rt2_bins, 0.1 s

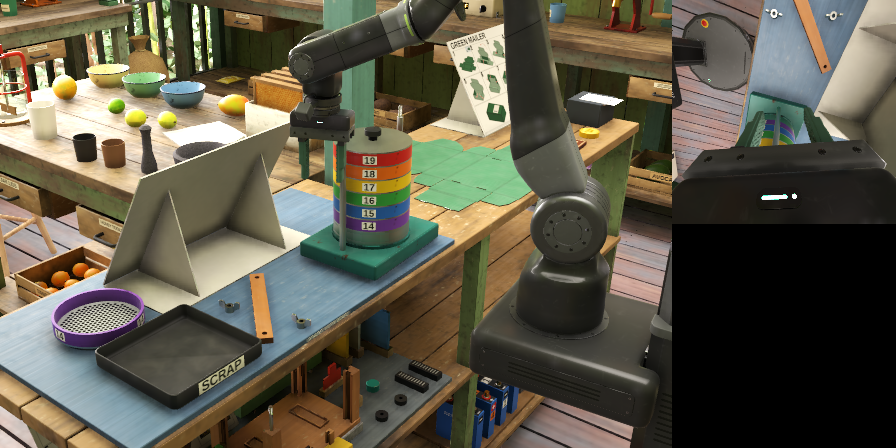R 518 37 241, 0 0 -100, 96 30 0, 56. Camera -261 1218 796, 49 -77 -42, -84 -54 0

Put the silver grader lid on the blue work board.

0 127 112 139 128 129 120 125
